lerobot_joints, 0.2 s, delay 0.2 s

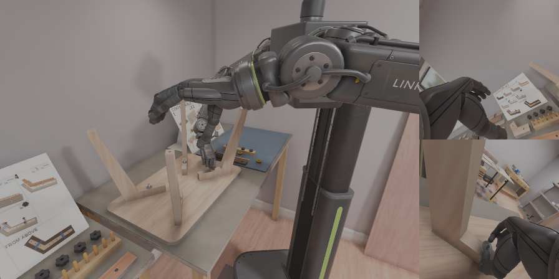R joints 55 50 -108 90 113 -36 -91, 332 -193 66, 0 -1 -100, -28 96 0, 9, tips 15 23 91, 15 53 92, 6 37 54, -8 34 49, -18 34 45. L joints 110 114 -105 128 91 -29 -6, 419 382 479, 50 -15 -85, -81 26 -52, 67, tips 12 1 105, 17 -79 106, 3 -79 105, -11 -79 102, -23 -80 90. Torso joints 897. Base. Camera 394 726 605, -6 -92 -39, -100 7 -1
{"right_j1.pos": 54.8, "right_j2.pos": 50.3, "right_j3.pos": -107.8, "right_j4.pos": 90.3, "right_j5.pos": 112.9, "right_j6.pos": -35.8, "right_j7.pos": -91.1, "right_grip.pos": 12, "right_thumb_x.pos": 14.5, "right_thumb_y.pos": 23.1, "right_thumb_z.pos": 90.8, "right_index_x.pos": 14.8, "right_index_y.pos": 53.3, "right_index_z.pos": 92.2, "right_middle_x.pos": 5.7, "right_middle_y.pos": 37.0, "right_middle_z.pos": 54.3, "right_ring_x.pos": -8.2, "right_ring_y.pos": 34.3, "right_ring_z.pos": 49.2, "right_little_x.pos": -17.8, "right_little_y.pos": 33.7, "right_little_z.pos": 44.6, "left_j1.pos": 110.1, "left_j2.pos": 114.0, "left_j3.pos": -105.5, "left_j4.pos": 127.8, "left_j5.pos": 91.3, "left_j6.pos": -29.3, "left_j7.pos": -5.9, "left_grip.pos": 83, "left_thumb_x.pos": 12.3, "left_thumb_y.pos": 0.6, "left_thumb_z.pos": 104.6, "left_index_x.pos": 17.5, "left_index_y.pos": -78.7, "left_index_z.pos": 105.8, "left_middle_x.pos": 3.0, "left_middle_y.pos": -78.9, "left_middle_z.pos": 105.1, "left_ring_x.pos": -10.8, "left_ring_y.pos": -78.8, "left_ring_z.pos": 102.4, "left_little_x.pos": -23.0, "left_little_y.pos": -80.1, "left_little_z.pos": 89.8, "t1.pos": 896.6, "forward.pos": 0.0, "left.pos": 0.0, "turn_left.pos": 0.0}

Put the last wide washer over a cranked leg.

{"right_j1.pos": 53.6, "right_j2.pos": 49.4, "right_j3.pos": -107.3, "right_j4.pos": 88.6, "right_j5.pos": 113.4, "right_j6.pos": -35.6, "right_j7.pos": -92.4, "right_grip.pos": 0, "right_thumb_x.pos": 14.4, "right_thumb_y.pos": 26.5, "right_thumb_z.pos": 88.8, "right_index_x.pos": 15.4, "right_index_y.pos": 48.0, "right_index_z.pos": 90.0, "right_middle_x.pos": 5.6, "right_middle_y.pos": 37.0, "right_middle_z.pos": 54.8, "right_ring_x.pos": -8.3, "right_ring_y.pos": 34.5, "right_ring_z.pos": 49.1, "right_little_x.pos": -17.4, "right_little_y.pos": 33.7, "right_little_z.pos": 44.4, "left_j1.pos": 110.1, "left_j2.pos": 114.0, "left_j3.pos": -105.5, "left_j4.pos": 127.8, "left_j5.pos": 91.3, "left_j6.pos": -29.3, "left_j7.pos": -5.9, "left_grip.pos": 83, "left_thumb_x.pos": 12.5, "left_thumb_y.pos": 1.0, "left_thumb_z.pos": 104.6, "left_index_x.pos": 17.4, "left_index_y.pos": -79.1, "left_index_z.pos": 105.8, "left_middle_x.pos": 3.0, "left_middle_y.pos": -78.9, "left_middle_z.pos": 105.0, "left_ring_x.pos": -10.8, "left_ring_y.pos": -78.8, "left_ring_z.pos": 102.3, "left_little_x.pos": -23.1, "left_little_y.pos": -79.7, "left_little_z.pos": 89.9, "t1.pos": 896.6, "forward.pos": -0.1, "left.pos": 0.0, "turn_left.pos": 0.0}
